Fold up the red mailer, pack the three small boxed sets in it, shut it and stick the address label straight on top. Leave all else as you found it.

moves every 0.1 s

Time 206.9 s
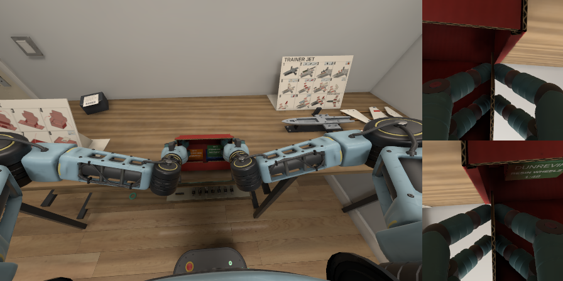C548 R520608341496550586400495499000t518494629i519506630m481506630r481495630e595556296 L469608338494550586401505490000t519506630i519494630m481493631r481505630e400556285 E496548

L500500499
hold
Lt500485492i500525484m500526484r500476485
L500499498t500499500i500499500m500501500r500501500
Rt501527481m500458461 Lt500502500i500498500m500498500r500502500
Lt500504500i500496500m500496500r500504500
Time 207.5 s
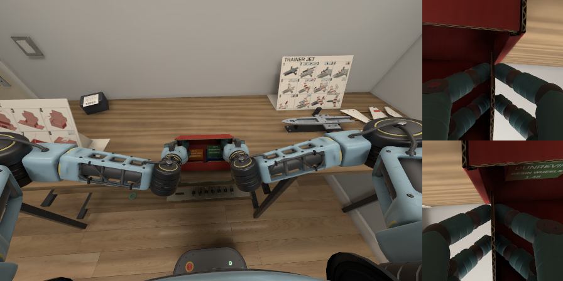C548 R520608341496550586400495499000t518494629i519506630m481506630r481495630e595556296 L469608338494550586401505490000t519507630i519493631m481492631r481507631e400556285 E496548

Lt500506500i500493500m500493500r500507500
Lt500507500i500493500m500493499r500508500
Lt500507500m500495499r500506500
Lt500504500m500498500
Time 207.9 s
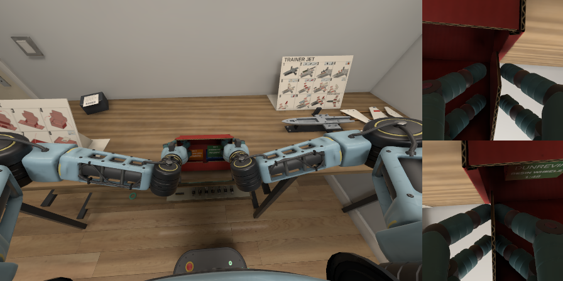C548 R520608341496550586400495499000t519494629i519506630m481506630r481495630e595556296 L469608338494550586401505490012t519515631i519486631m481485631r481514631e400556285 E496548

Lt500500501
L500500498
L501499489499501501500
L502498474498502502500t500499500
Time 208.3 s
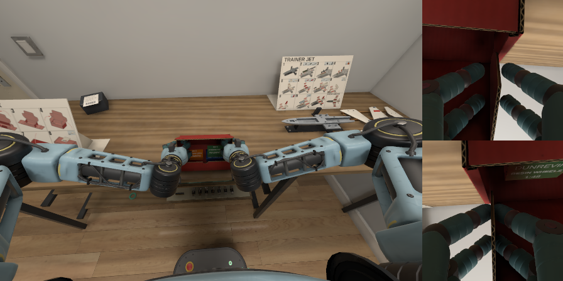C548 R520608341496550586400495499000t519494629i519506630m481506630r481495630e595556296 L469608337494550586401505490015t519516631i519485631m481484631r481516631e400556285 E496548

L503495463493500502500
L503492461485496500500e503494502
L497491468479492499500e498491500
L486492480478491498500e490487493
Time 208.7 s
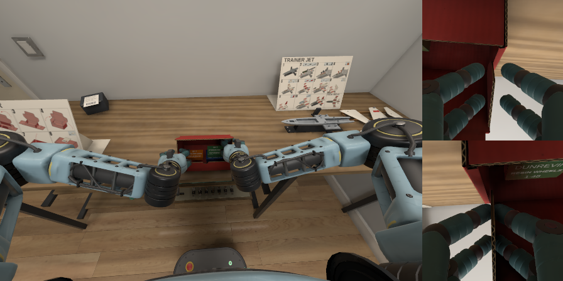C548 R520609341496550586400495499000t519494629i519506630m481506630r481495630e595557296 L470607325491561579401503487015t519516631i519484631m481484631r481516631e400556285 E496548

L472495489478490497500
L458496495476489496500
L459497497479490496500
L473498498486493497500
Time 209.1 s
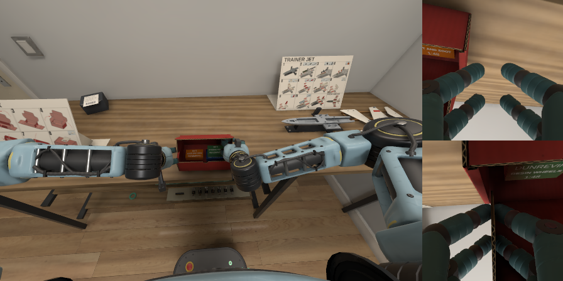C548 R521608341496550586400495499000t519494629i519506630m481506630r481495630e595556296 L457606322486581557403501474015t519516631i519484631m481484631r481516631e392552277 E496548

hold
L497499499
hold
hold
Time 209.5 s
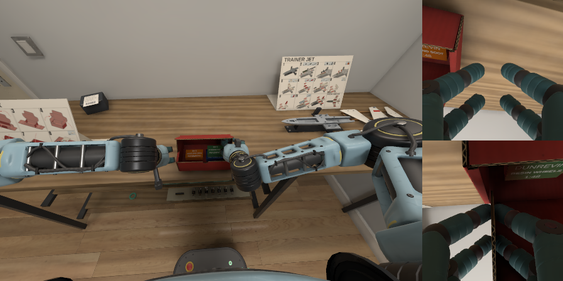C548 R520608341496550586400495499000t519494629i519506630m481506630r481495630e595556296 L455605322485583554404501472015t519516631i519484631m481484631r481516631e389551275 E496548

L495478503495493492500t500506500i500494501m500494500r500506501
L490457507490485484500t500517500i500483501m500483500r500517501
L488442511487478478500i500483500
Rt500527482m500458460 L493441512487474476500e497480493
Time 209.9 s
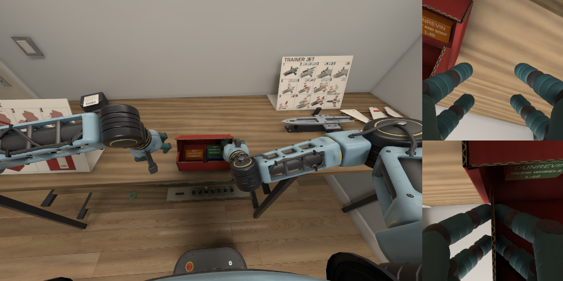C548 R521608341496550586400495499000t519494629i519506630m481506630r481495630e595556296 L452593324492590543411513455044t519531631i519471632m481471631r481529632e387548271 E496548

L507450514489467478500
L521460515491461480500
L531468516492457483500
L536473515493456485500
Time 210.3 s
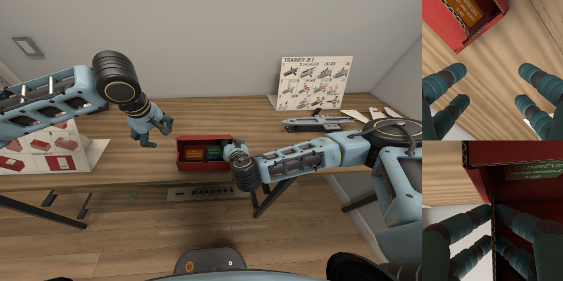C548 R520608341496550586400495499000t519494630i519506630m481506630r481495630e595557296 L459580329497595530444523420050t519533631i519467631m481467631r481532632e392543277 E496548

L543481510494459487500
L550491504494463489500e543489530
L558501497494467491500
L562507492495470493500
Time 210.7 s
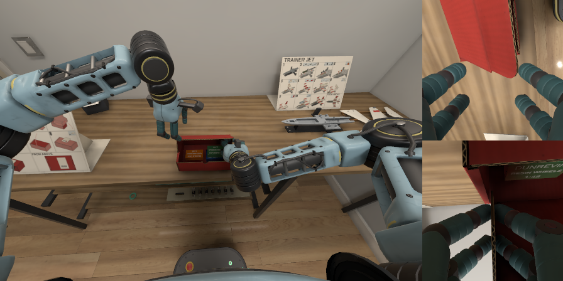C548 R520608341496550586400495499000t519494630i519506630m481506630r481495630e595557296 L476577331498598521486520403050t519533631i519467631m481467631r481532632e406539287 E496548

L562511488496477494500
L557513485497484496500
L543515483
L527515482
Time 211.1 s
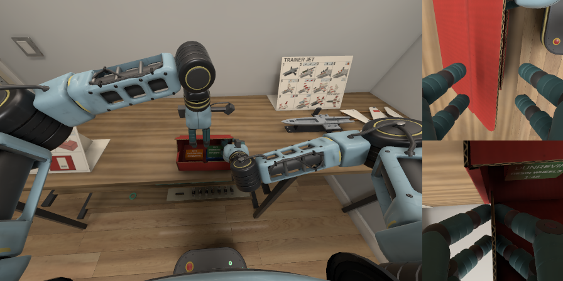C548 R520608341496550586400495499000t519494630i519506630m481506630r481495630e594557296 L492581327498599517505517402050t519533631i519467631m481467631r481532632e421539294 E496548

L513515481
L505514482
L501510488500500499500e496501499
Le497499499
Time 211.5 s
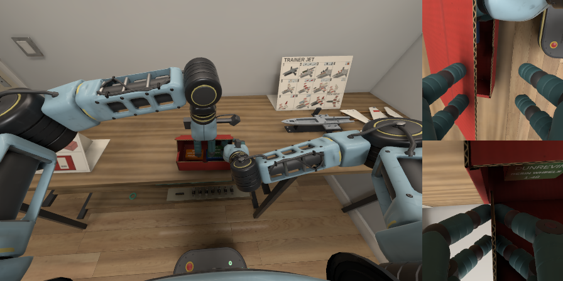C548 R520609341496550586400495499000t519494630i519506630m481506630r481495630e595557296 L496586321499599517505517402050t519533631i519467631m481467631r481532632e422541295 E496548

L500502497
hold
hold
hold
Rt500514492i500475484m500474483r500525484
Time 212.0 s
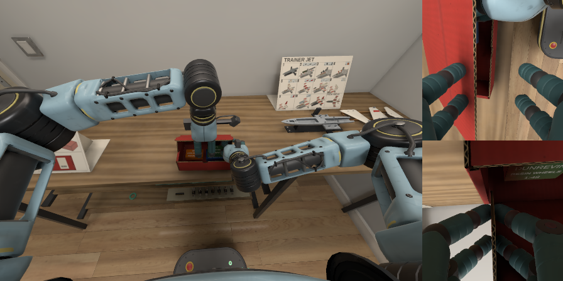C548 R520609341496550586400495499000t519494630i519506630m481506630r481495630e595557296 L496586321499599517506517402050t519533631i519466631m481466631r481532632e422540295 E496548

Rt500500499i500499500m500501500r500501500
Rt500498500i500502500m500502500r500498500
Rt500497500i500504500m500504500r500496500
Rt500494501i500507500m500506500r500492500 Lm500502500
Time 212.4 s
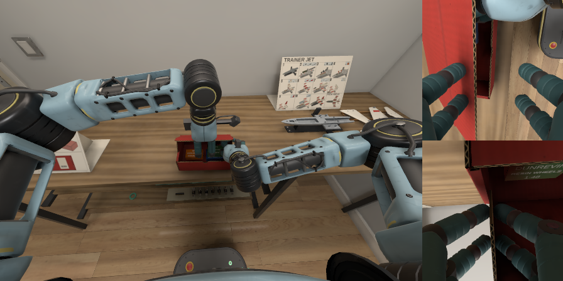C548 R520609341496550587400495499003t519490630i519509630m481510631r481491631e595557296 L496586321499599517505517402050t519533631i519466631m481466631r481532632e422540295 E496548

Rt500493501i500507501m500507500r500491500
Rt500493500m500505500r500494500
Rt500497500
R500499498t500500501
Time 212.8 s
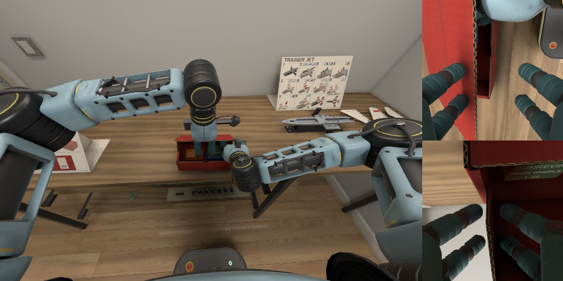C548 R520609341496550586400495499016t519483631i519515631m481516631r481484631e595557296 L496586321499599517505517402050t519533631i519466631m481467631r481532632e422540295 E496548

R500499497t500501500
R500499488500499499500t500501500
R500498474499498497500
R501495463493500497500e498497501
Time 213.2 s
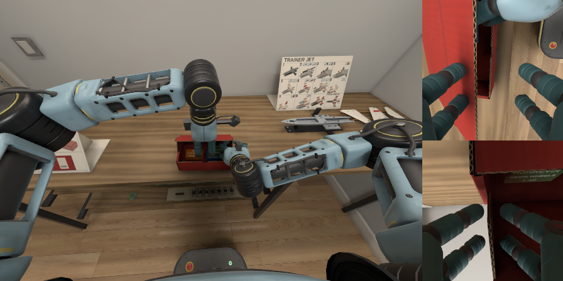C548 R521608336496551586400496497015t519484631i519515631m481516631r481484631e595557296 L496586321499599517505517402050t519533631i519466631m481467631r481532632e422540295 E496548

R502492461485504498500e497493502
R507490469479508499500
R516492482478509499500 Lm500502499
R529495493478510500500
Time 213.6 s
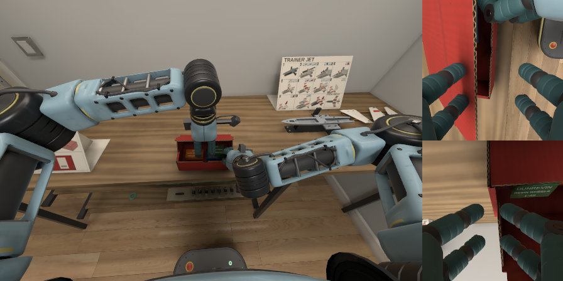C548 R523606327502566575400498505015t519484631i519515631m481516631r481484631e596554296 L496586321499599517505517402050t519533631i519466631m481467631r481532632e422540295 E496548

R541497499476511501500
R540497501479510502500 Lm500502500
R526497501486506501500
R511498500
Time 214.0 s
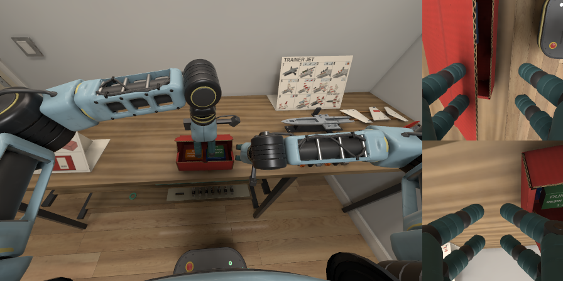C548 R535606326508582556401498516015t519484631i519515631m481516631r481484631e606552287 L496586321499599517505517402050t519533631i519466631m481467631r481532632e422540295 E496548

R502499500498501500500
R500499499
hold
hold
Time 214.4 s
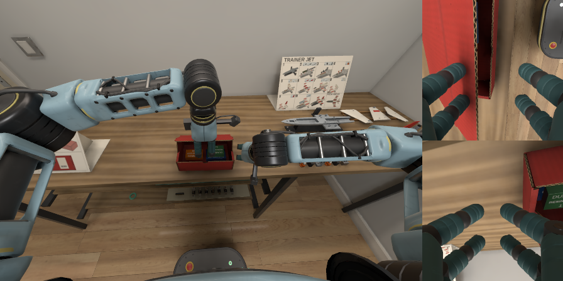C548 R536606326508583555401499516015t519484631i519515631m481516631r481484631e607552287 L496586321499599517505517402050t519533631i519466631m481468631r481532632e422540295 E496548

R507499509501491506500t500494500i500507500m500506500r500494500 L500506494501500500500m500501501
R515498519502481511500t500482500i500519500m500518500r500482500 L500514489502500500500
R522497527504473516500t500471500i500530499m500529500r500471500 L500520485m500501501
R525496529505470518500t500468500i500533499m500533500r500467500 L501521484502500500500
